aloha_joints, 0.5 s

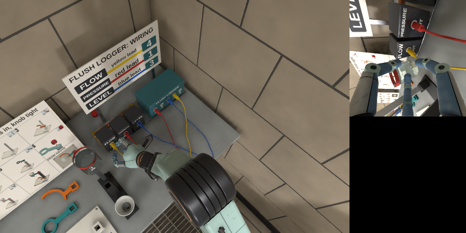R joints 8 30 121 148 37 44, 595 -11 104, 81 20 -56, -59 36 -73, 35, tips 0 -24 146, 23 13 146, -22 12 146. Torso joints 280. Base. Camera 200 61 995, 34 -33 -88, -72 -70 -1
[0.143, 0.518, 2.113, 2.589, 0.649, 0.762, 0.24, 0.000, -0.024, 0.146, 0.023, 0.013, 0.146, -0.022, 0.012, 0.146, 0.280, 0.000, 0.000, 0.000]

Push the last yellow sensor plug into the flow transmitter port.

[0.163, 0.253, 2.364, 2.555, 0.627, 0.791, 0.26, 0.000, -0.026, 0.147, 0.023, 0.013, 0.146, -0.023, 0.013, 0.146, 0.280, 0.000, 0.000, 0.000]
